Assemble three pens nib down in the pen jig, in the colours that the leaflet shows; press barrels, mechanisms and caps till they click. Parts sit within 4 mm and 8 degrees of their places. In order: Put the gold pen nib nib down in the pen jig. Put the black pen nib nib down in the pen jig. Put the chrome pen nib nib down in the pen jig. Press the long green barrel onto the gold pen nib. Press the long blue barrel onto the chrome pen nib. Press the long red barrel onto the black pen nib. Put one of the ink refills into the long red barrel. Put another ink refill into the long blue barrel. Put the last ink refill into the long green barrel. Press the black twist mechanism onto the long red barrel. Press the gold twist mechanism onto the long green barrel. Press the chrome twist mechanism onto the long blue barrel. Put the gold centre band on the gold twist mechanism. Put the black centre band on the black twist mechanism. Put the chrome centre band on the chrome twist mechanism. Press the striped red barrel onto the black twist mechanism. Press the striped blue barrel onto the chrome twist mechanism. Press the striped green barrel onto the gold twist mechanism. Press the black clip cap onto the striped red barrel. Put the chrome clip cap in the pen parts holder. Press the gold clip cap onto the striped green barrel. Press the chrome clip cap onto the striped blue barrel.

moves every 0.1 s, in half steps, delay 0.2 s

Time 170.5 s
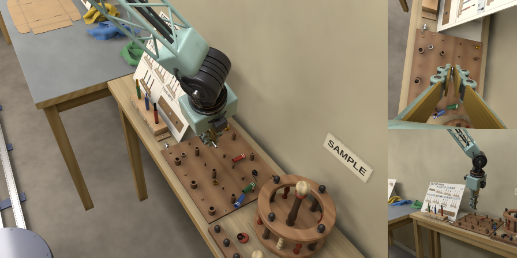C545 R505682423510590542587472540008e415522387

R436474561547520503500
R433478564548520505500
R428482568552520506500
R422484575558520508500
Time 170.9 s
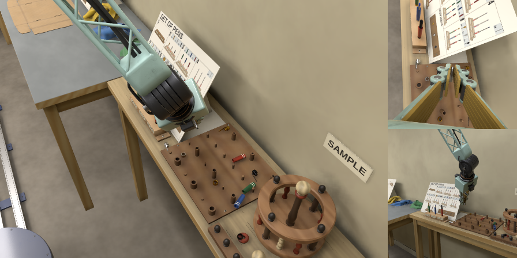C545 R492677436519574565592464514008e410517383

R420490577562520509500
R419494580562518509500
R422502575563514511500
R427506571561510511500
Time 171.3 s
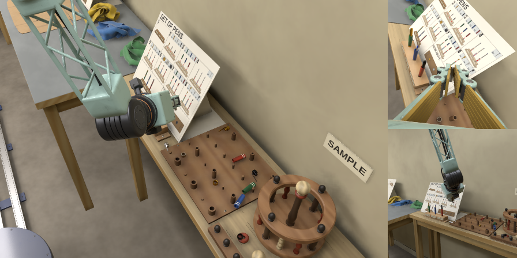C545 R475674452528546584594469485008e415523383

R435510564560506510500
R441514558556504509500
R445518550551502508500
R451522544549502507500
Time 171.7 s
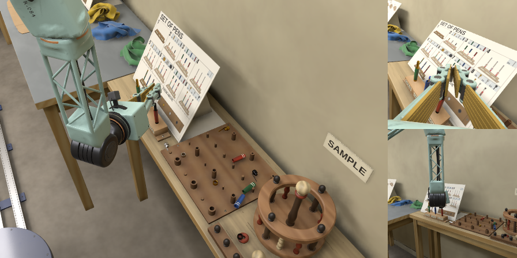C545 R461676466534514593594486468008e432545387

R459526537544500506500
R476526523533500504500
R489522510
R496514501
